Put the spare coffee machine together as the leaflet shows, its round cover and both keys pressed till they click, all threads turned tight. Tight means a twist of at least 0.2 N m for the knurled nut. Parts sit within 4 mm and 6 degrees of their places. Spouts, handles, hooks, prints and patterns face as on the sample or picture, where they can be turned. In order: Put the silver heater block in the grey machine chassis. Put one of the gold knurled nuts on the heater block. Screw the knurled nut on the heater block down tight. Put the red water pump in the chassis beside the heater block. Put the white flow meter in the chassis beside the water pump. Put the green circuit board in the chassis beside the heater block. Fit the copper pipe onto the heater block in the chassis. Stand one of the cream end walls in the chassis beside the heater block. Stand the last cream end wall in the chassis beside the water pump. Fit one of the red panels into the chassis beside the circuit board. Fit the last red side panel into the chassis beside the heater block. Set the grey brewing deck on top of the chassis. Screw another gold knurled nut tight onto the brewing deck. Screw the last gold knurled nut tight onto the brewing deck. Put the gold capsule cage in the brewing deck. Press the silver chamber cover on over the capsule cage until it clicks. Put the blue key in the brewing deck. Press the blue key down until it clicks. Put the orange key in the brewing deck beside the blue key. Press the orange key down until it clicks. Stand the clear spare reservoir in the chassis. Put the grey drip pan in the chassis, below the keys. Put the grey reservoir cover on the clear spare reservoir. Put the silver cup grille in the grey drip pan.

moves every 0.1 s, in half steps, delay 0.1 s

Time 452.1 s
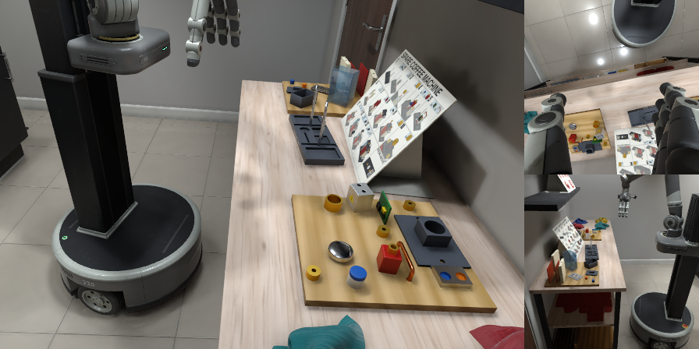C534 R478558454500600500524500597152t500408676i530590678m500590678r470590678e415460525

hold
B500500497
B500500489
B500500477
R499500498 B500500466
B500500456
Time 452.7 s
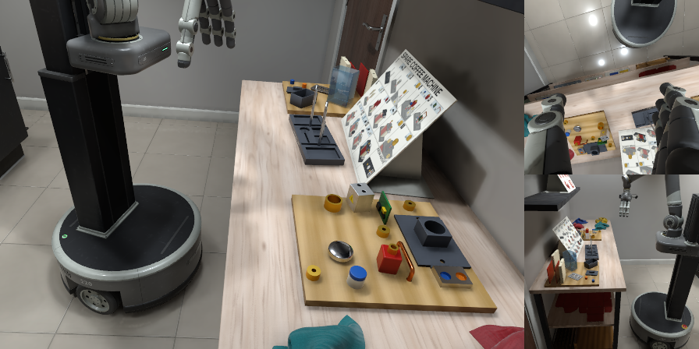C534 R473558450500600500529500596152t500408676i530590678m500590678r470590678e414460524

R499500498 B500500447
B500500440
R499500498 B500500434
B500500429
B500500425
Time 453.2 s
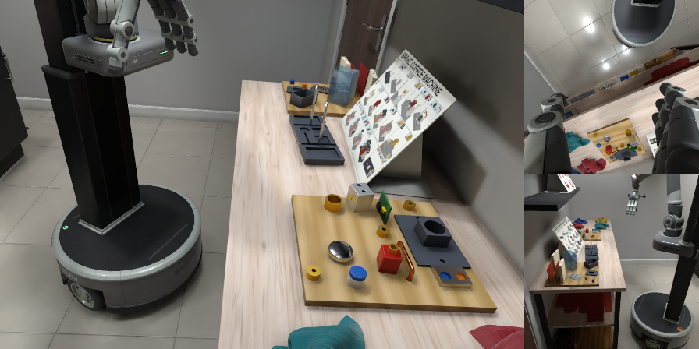C534 R449558432500600500550500587152t500408676i530590678m500590678r470590678e409460518

B500500424
B500500425
R498500501 B500500426
B500500429
B500500435
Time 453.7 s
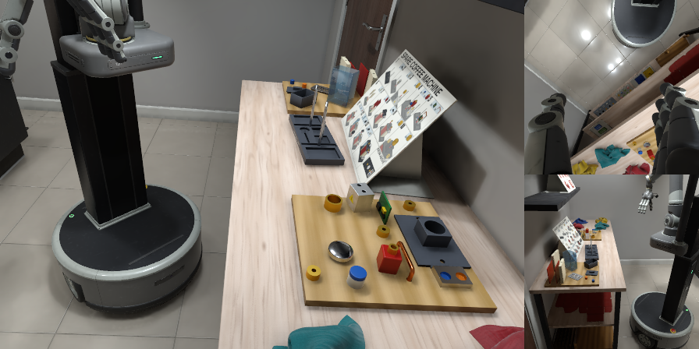C534 R413558418500600500573500569152t500408676i530590678m500590678r470590678e399460512

B500500442
B500500449
B500500458
R503500500 B500500469
B500500479
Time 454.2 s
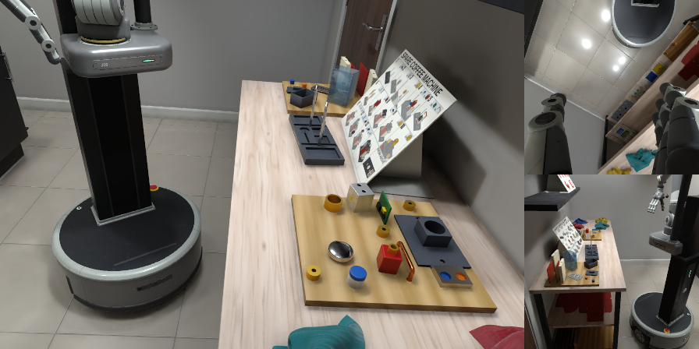C534 R386558414500600500585500553152t500408676i530590678m500590678r470590678e391460509

B500500490
R503498500 B504500492
B513500481
R500500497 B523499464
R498504494 B532499449
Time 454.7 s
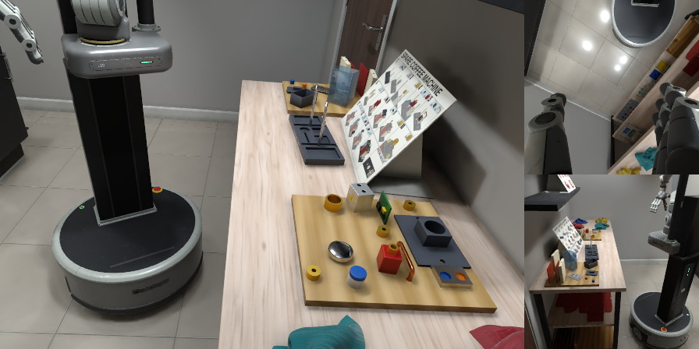C534 R380557411500600500588500547152t500408676i530590678m500590678r470590678e390460507

B538498441
B540498437
R498500501 B538498439
B534498446
R498498501 B527499458
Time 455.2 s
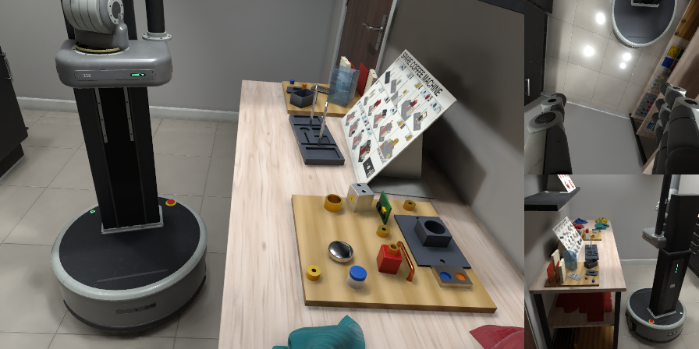C534 R357558396500600500597500526152t500408676i530590678m500590678r470590678e389460487

B517499474
hold
R504498505 B502500505
B503500516
B505500524
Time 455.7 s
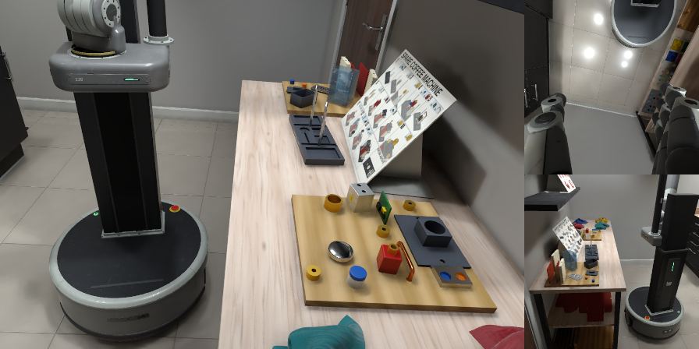C534 R352557393500600500598500520152t500408676i530590678m500590678r470590678e388460480

R502502496 B508500533
B510500542
B512500550
B514500556
B516500562
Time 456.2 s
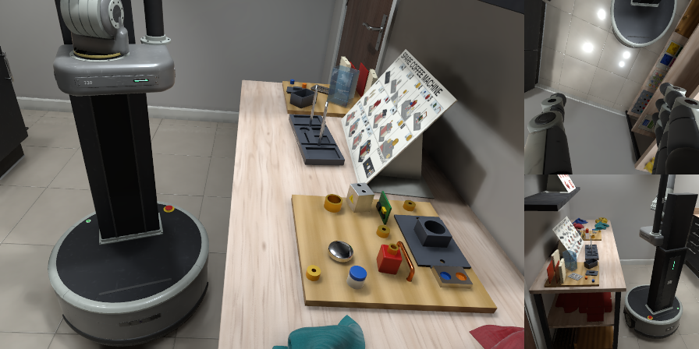C534 R373558382500600500594500535152t500408676i530590678m500590678r470590678e395460475

R503500500 B517501569
B517501574
B518501576
B519501578
B520501580
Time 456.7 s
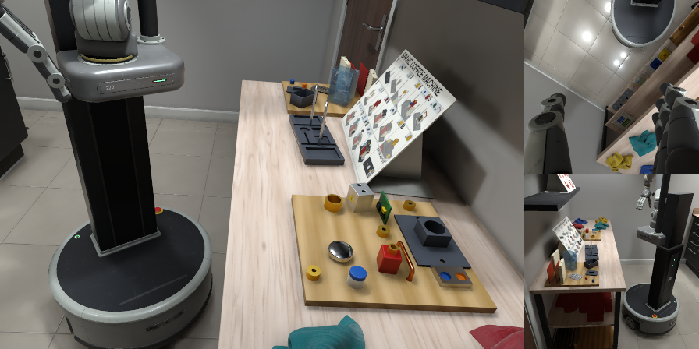C534 R414558372500600500581500559152t500408676i530590678m500590678r470590678e409460468

B520501580
B519501580
B519501578
B518501574
B517501569
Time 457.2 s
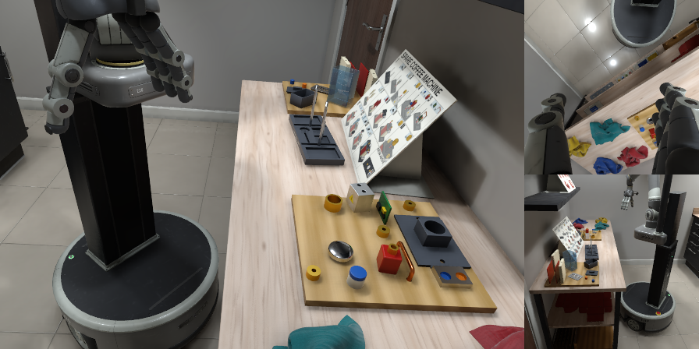C534 R460558375500600500560500580152t500408676i530590678m500590678r470590678e427460464

B515501564
B514501557
B513501550
B511501542
R499500498 B508501533
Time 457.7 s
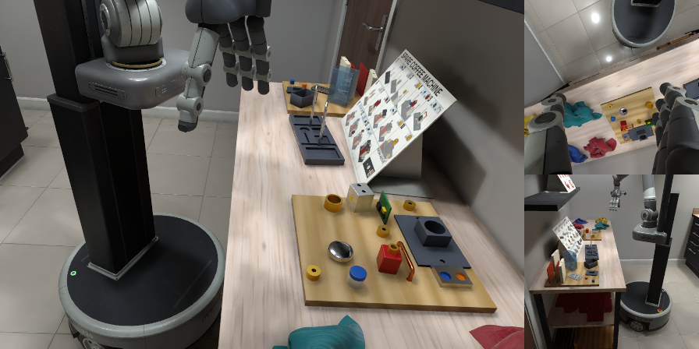C534 R493558386500600500540500592152t500408676i530590678m500590678r470590678e441460466

B506500523
B504500514
R497500497
hold
hold
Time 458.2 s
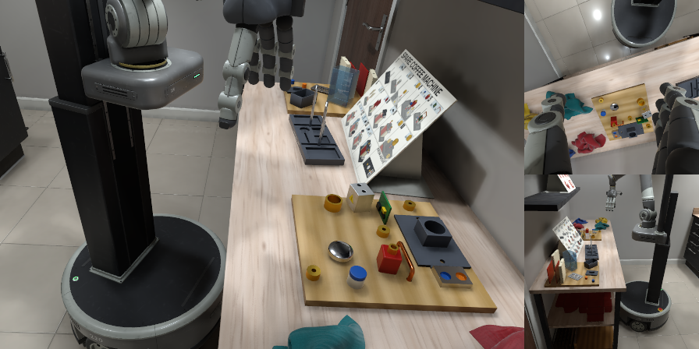C534 R501558390500600500534500594152t500408676i530590678m500590678r470590678e446460467

hold
R501500502
hold
hold
hold
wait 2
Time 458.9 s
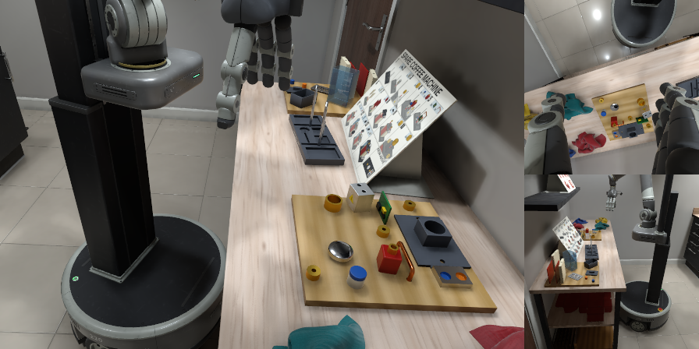C534 R501558390500600500534500594152t500408676i530590678m500590678r470590678e446460467

Ri500502499r500502499
Ri500511495r500511495
Ri500517491r500517491
Ri500523487r500523487
Ri500521487r500521487
Ri500519487r500519487
Ri500512491r500512491
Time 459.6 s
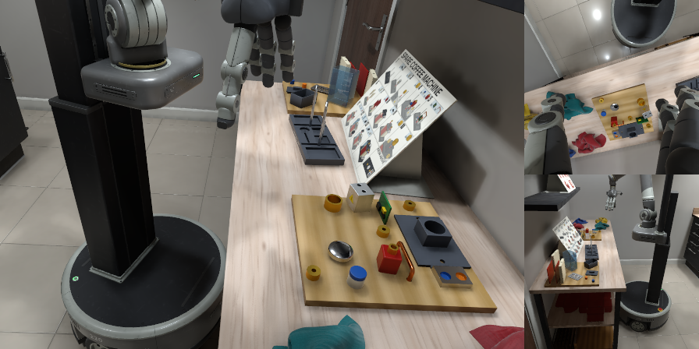C534 R501558390500600500534500594152t500407676i530613666m500590678r470613666e446460467

hold
hold
R510494499500502500500t500509500m500492500
R523490499500506500500t500512500m500488500
R550502497500512500500t500511500m500489500
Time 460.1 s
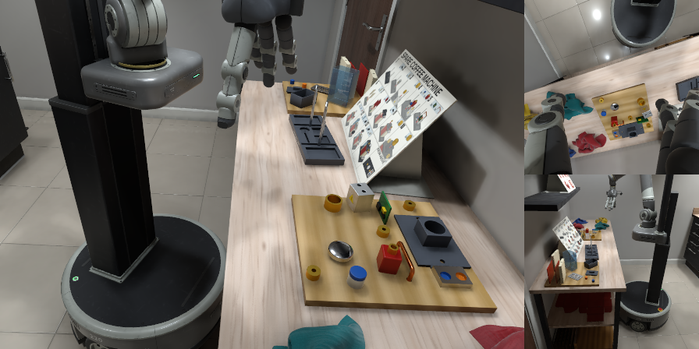C534 R502557390500600500535500594152t500409676i530624658m500589678r470624658e446461467

R577520494500518500500t500509499m500490499
R597532493500524500500t500508499m500489499
R608536494502526499500t500507500m500489500
R610538495502528499500t500507500m500488500
R611542497499528498500t500507500m500487500
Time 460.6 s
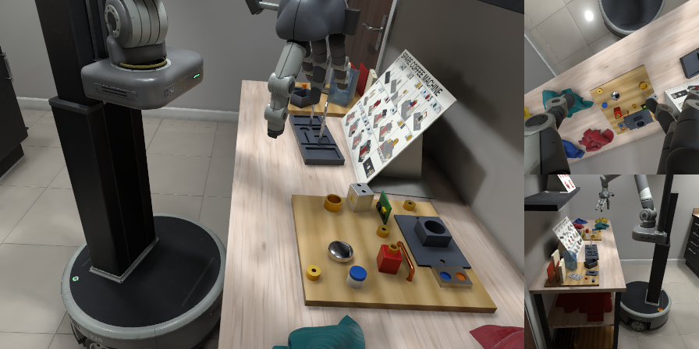C534 R524562388500600501552499586122t500424676i530623658m500569678r470623658e459466458

R607548505500530497500t500507500m500488500
R602554515500532497500t500508500m500488500
R594564527499534496500t500508499m500488500
R582572540499536496500t500509500m500488500
R564576553500536497500t500509500m500488500
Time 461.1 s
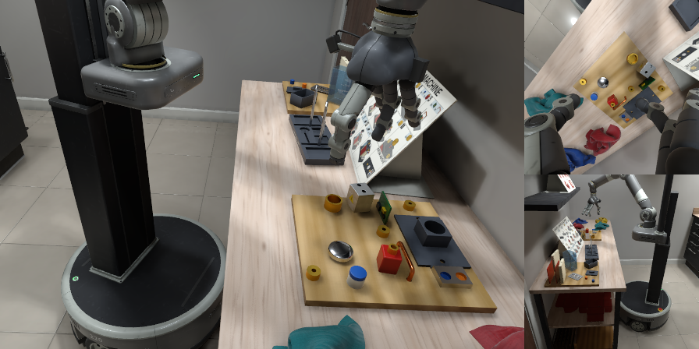C534 R553577391500600502575499566095t500434676i530623658m500552678r470623658e479479450

R548580564500536497500t500510500m500489500
R534584573499534496500t500510500m500495500
R524582577499534496500t500510500m500496500
R519576571500530497500t500511500
R516568558499524498500t500511500
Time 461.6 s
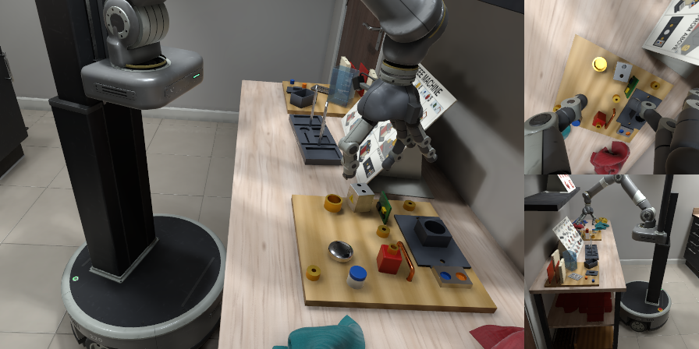C534 R566600409502600501593497536069t500447676i530623658m500539678r470623658e490484456

R509554537500516500500t500502500
R504536520502508499500t500510498i500499500m500482496r500499500
R502516506t500503500i500501499m500499500r500501499
Rt500505500i500502498r500502498
Ri500503497m500509502r500503497
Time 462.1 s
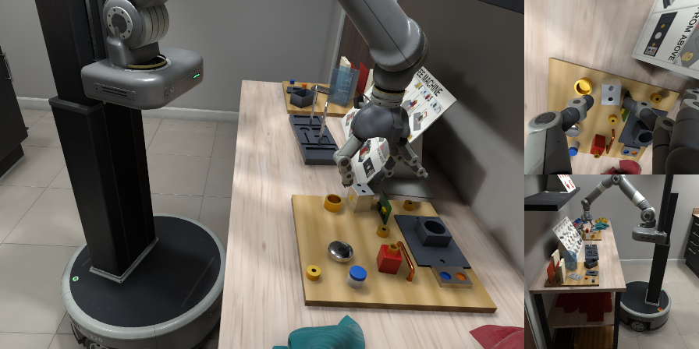C534 R568612419503600501597497523048t500458675i530621661m500529676r470621661e495487459

Rt500502500i500505496r500505496
Rm500502500
hold
Ri500501499r500501499
hold
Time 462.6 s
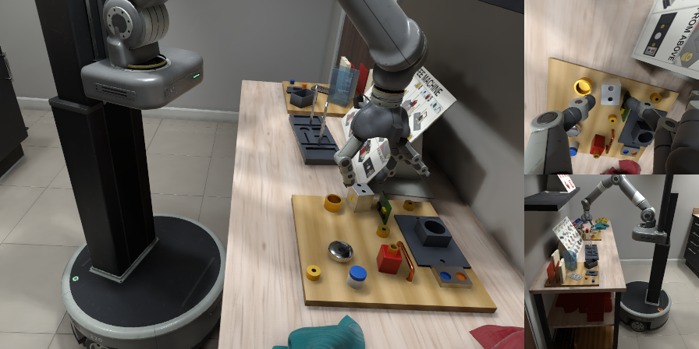C534 R568612419503600501597497523055t500460676i530625657m500537678r470625657e495487459

hold
R500510500500502500500m500499500
R500522500500504500500t500512498i500497503m500482496r500497503
R501528502t500503500i500500499m500497500r500500499
R501528502t500512498i500498501m500483496r500498501
R500526500t500499501i500501499m500506502r500501499
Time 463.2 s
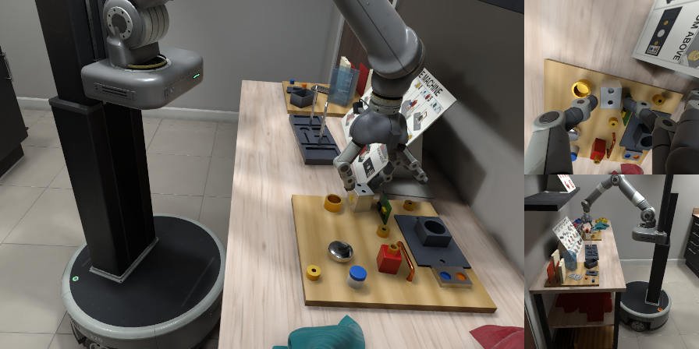C534 R568616419503600501598497521039t500465675i530624658m500528676r470624658e497489458

R499520498i500505496r500505496
R500512500t500497501i500505496m500508502r500505496
Ri500503497m500504501r500503497
Rt500499500m500501500
Ri500501499r500501499
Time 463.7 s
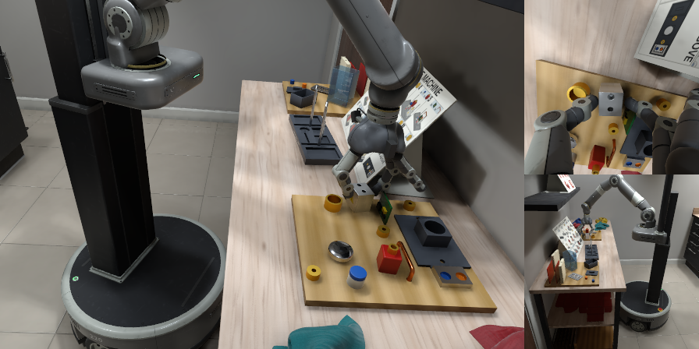C534 R568621419503600501598497522046t500465676i530624657m500534678r470624658e498491457

Ri500503497r500503497
Ri500504496r500504496
Rt500504500i500502498m500496500r500503498
Rt500505500m500495500
Rm500495500
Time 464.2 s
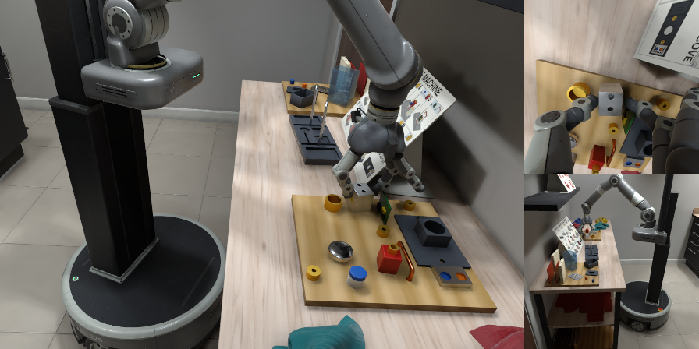C534 R568621419503600501598497522043t500466676i530622660m500532678r470623658e498491457

Rt500499500i500503497m500495500
Rt500499500m500495500
Rt500505499i500503497m500493498r500499501
Rt500516496i500500499m500479493r500494505
Rt500525492i500497503m500468486r500493506
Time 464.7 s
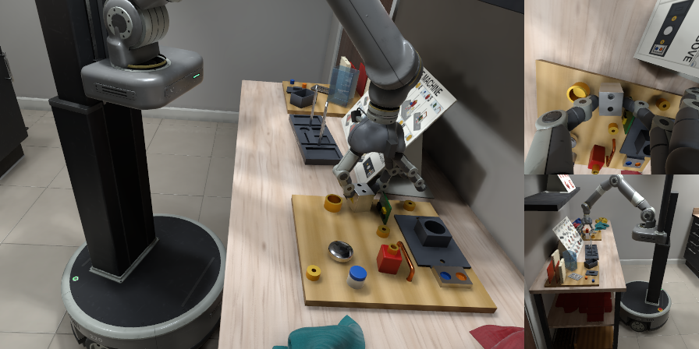C534 R568621419503600501598496522037t500467676i530621661m500527678r470624657e498491457

Rt500526491i500494505m500465484r500492506
Rt500526490i500493505m500463483r500492506
Ri500493505r500492506
Rt500525491i500494504r500492505
Ri500494504r500492505
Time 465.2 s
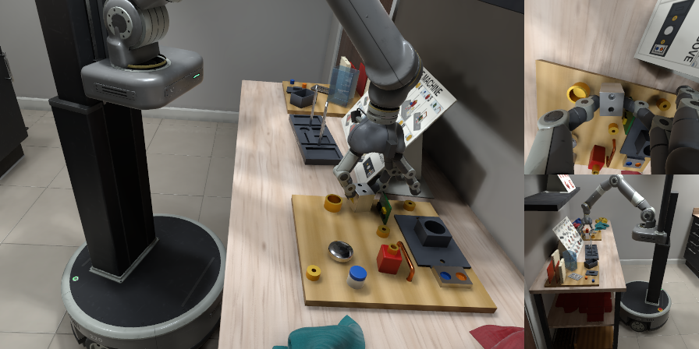C534 R568621419503600501598497522033t500470675i530611668m500527678r470612666e498491457

R500496500i500494504r500492505
R500482500i500494503r500492505
R499462498r500492505
R497434500i500498501r500492504
R498408501i500495502r500494503e471464525
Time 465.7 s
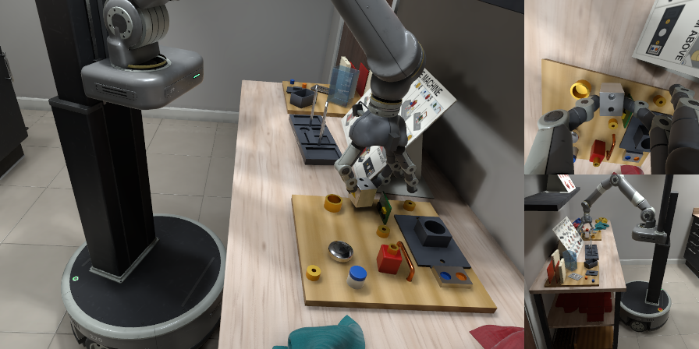C534 R568615419503600501598496522033t500470675i530603673m500527678r470601674e497489458

R501390502
R501380502498502501500i500495502r500497501
R500376503498504501500i500495502
R498380510500512500500
R497398527501532502500
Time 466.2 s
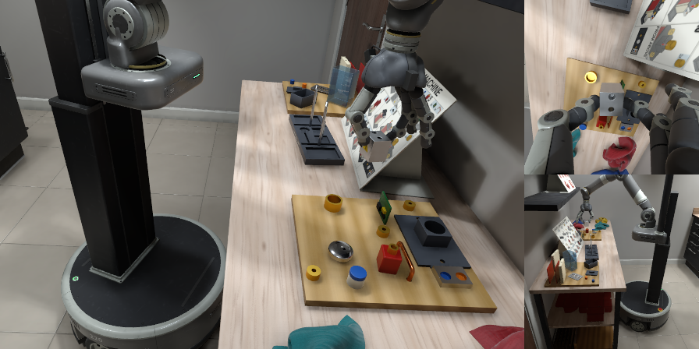C534 R568584419504600500598496519033t500470675i530597675m500527678r470594676e487479464

R496422541501550502500
R495456552500560500500
R493482556500564500500
R495492555501566502500
R493494553501564502500
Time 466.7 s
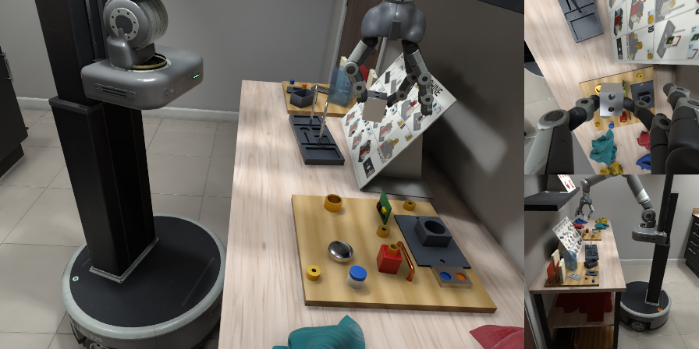C534 R566569432504600498594496467033t500470675i530595676m500527678r470594676e480472474

R492494555500564500500
R493494556500564500500
R495494555500564500500
R493494553500564500500
R493494553500564500500
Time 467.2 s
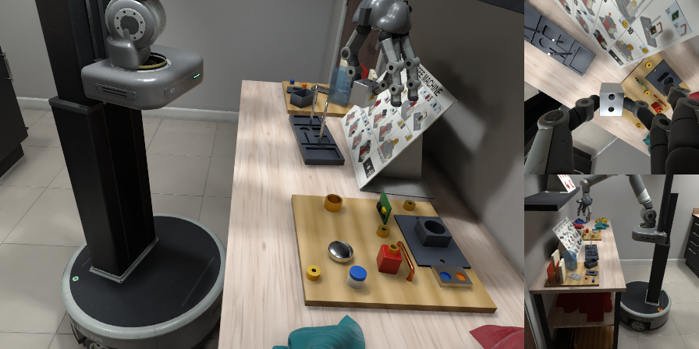C534 R565568447502600497557496418033t500470675i530595676m500527678r470594676e476469483

R493494553502564499500
R495494555502564499500
R493494553501564502500
R492494555501566502500
R493494556500566500500
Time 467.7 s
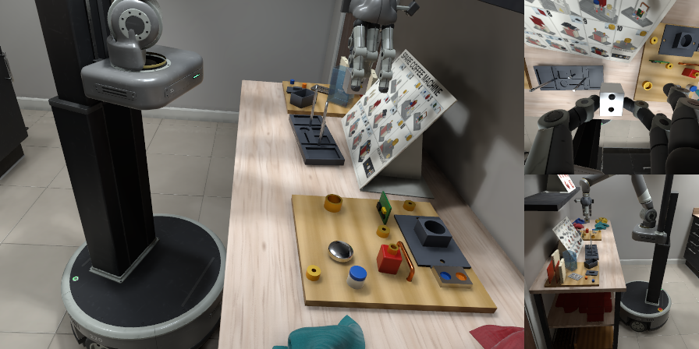C534 R563567462500600496498496400033t500470675i530595676m500527678r470594676e473467490

R492494555500564500500
R493494553500564500500
R495494552500564500500e494500529
R493494553500564500500
R493494556500566500500
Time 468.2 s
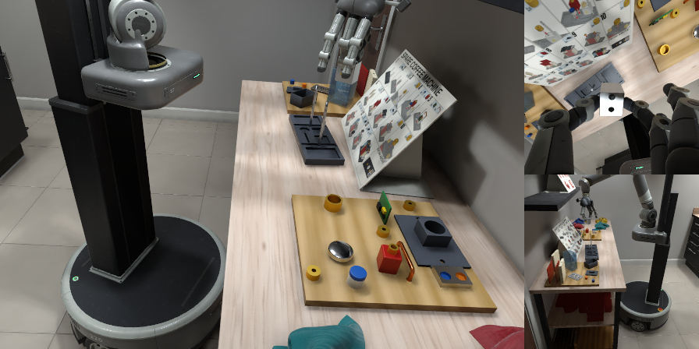C534 R561566478498600497439496421033t500470675i530595676m500527678r470594676e470466497

R493494553500566500500
R493496553500564500500
R493506553501564502500
R494540548501558502500
R494576539500548500500
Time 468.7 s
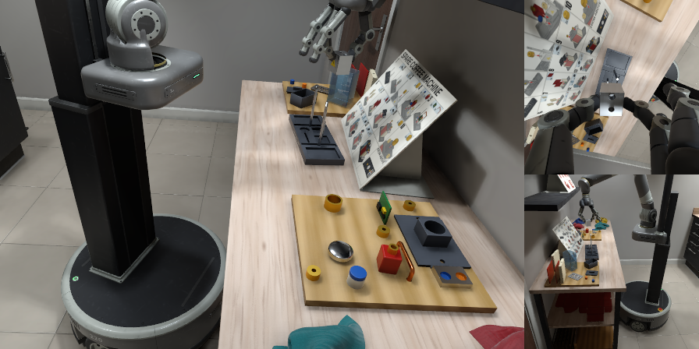C534 R559567493496600499404496472033t500470675i530595676m500527678r470594676e468467504

R497602524500528500500
R499612508500510500500
R500610500
R500596497
R500568497
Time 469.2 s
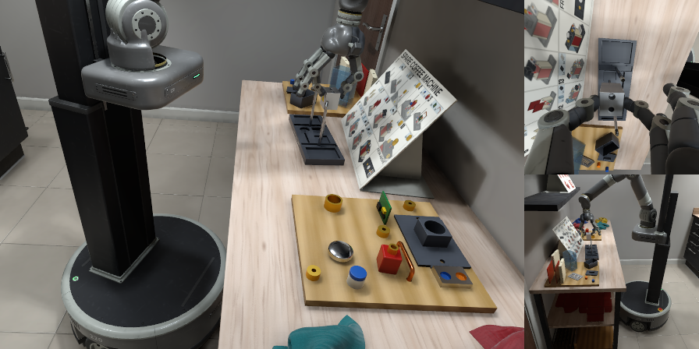C534 R558596498495600499401495491033t500470675i530595676m500527678r470594676e477473512

R499542498
R499520498
hold
hold
hold
R500498500500502500500
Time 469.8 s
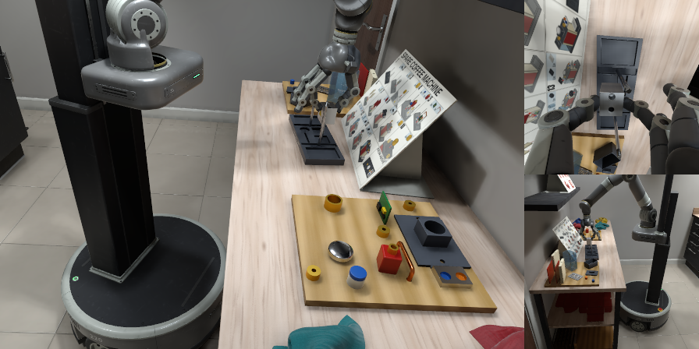C534 R558604497496600499401496490033t500470675i530595676m500527678r470594676e482477514

hold
hold
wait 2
R499502498
R499506498499502498500
R500508500
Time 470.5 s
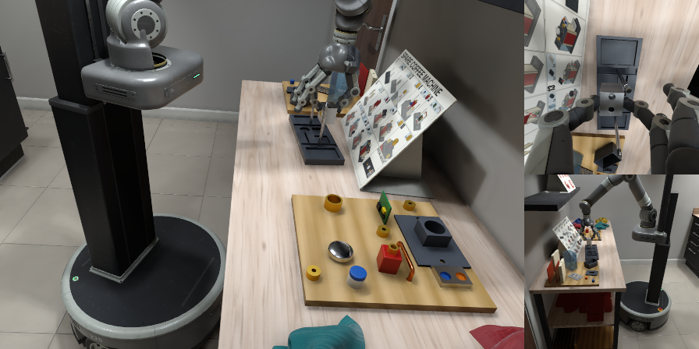C534 R558604497496600499401496491033t500470675i530595676m500527678r470594676e482477514

R500508500500502500500
R500510500
R500510500
R499506498
hold
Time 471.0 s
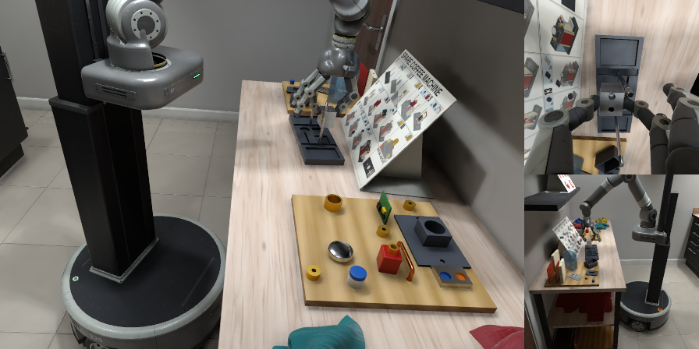C534 R558607497496600499400496493033t500470675i530595676m500527678r470594676e484479515

hold
hold
R498510501
R500522500
R500536500
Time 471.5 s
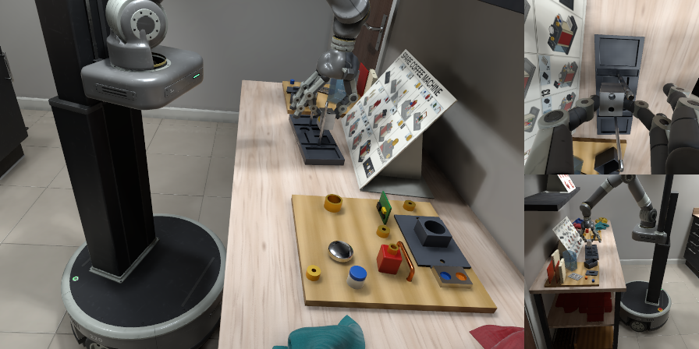C534 R558609497496600499400496492033t500470675i530595676m500527678r470594676e484479515

R500542500
R499536498
R500526500
R500514500
R501506502
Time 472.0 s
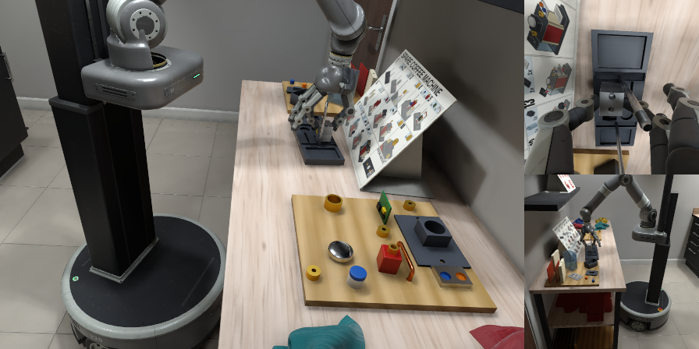C534 R558619497496600499400496492033t500470675i530595676m500527678r470594676e489483516

R500502500
R499500498497498500500
R497500500500500500500
R498500501506502500500
R500500500500502500500
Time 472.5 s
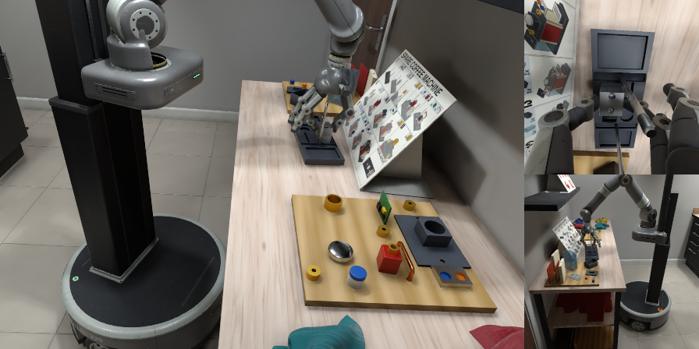C534 R558620497496600499400496492033t500470675i530595676m500527678r470594676e490484517

R502500499494500500500
R500504500
R500506500503500500500
R500504500503500500500
hold
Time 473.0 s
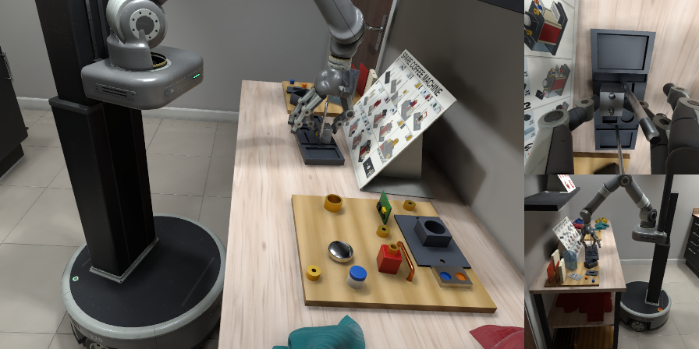C534 R558621497496600499400496493033t500470675i530595676m500527678r470594676e491485517

hold
R500498500
hold
hold
hold
R500500500t500515495m500477492
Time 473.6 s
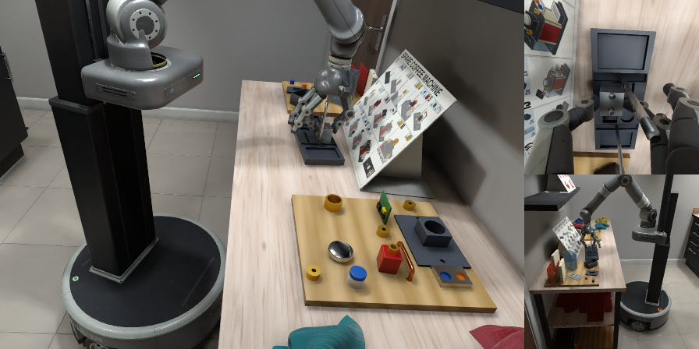C534 R558621497496600498400496493033t500470675i530595676m500527678r470594676e491485517

Rt500503499m500496499
R500500500t500499500m500501500
Rt500497500m500502500
Rt500496500m500503500
Rt500494500i500505497m500506500r500506497
Rt500494500i500516492m500506500r500518491
Rt500497500i500517491m500504500r500520489
